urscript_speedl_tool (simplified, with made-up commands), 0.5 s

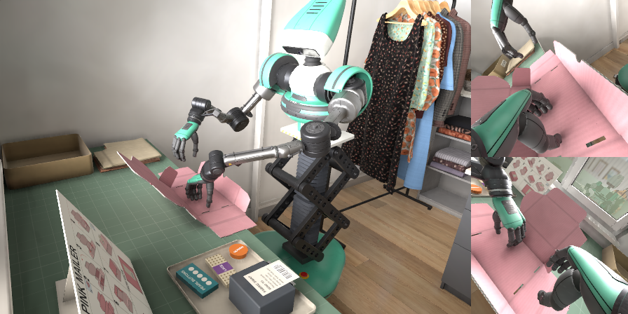R -171 565 1328, 6 99 -9, -63 -3 -77, 49, tips 15 15 124, 21 79 125, 4 79 125, -13 80 122, -27 82 109. L -98 663 1148, -1 100 0, 59 0 -81, 51, tips 15 -14 124, 21 -80 125, 5 -80 125, -13 -80 122, -27 -82 109. Base. Camera 1440, 1 39 92, 100 -3 0

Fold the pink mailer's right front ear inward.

right: speedl(in_tool([0.009, -0.137, 0.040, -0.42, -0.14, -0.34]), a=5)
right: rq_move(125)
right: set_thumb([0.000, 0.000, 0.000])
right: set_index([0.000, 0.000, 0.000])
right: set_middle([0.000, 0.000, 0.000])
right: set_ring([0.000, 0.000, 0.000])
right: set_little([0.000, 0.000, 0.000])
left: speedl(in_tool([0.000, 0.000, 0.000, 0.00, 0.00, 0.00]), a=5)
left: rq_move(165)
left: set_thumb([0.000, 0.000, 0.000])
left: set_index([-0.002, 0.000, -0.002])
left: set_middle([0.000, 0.000, 0.000])
left: set_ring([0.000, 0.000, 0.000])
left: set_little([0.000, 0.000, 0.000])
set_base([0.000, 0.000, 0.000])
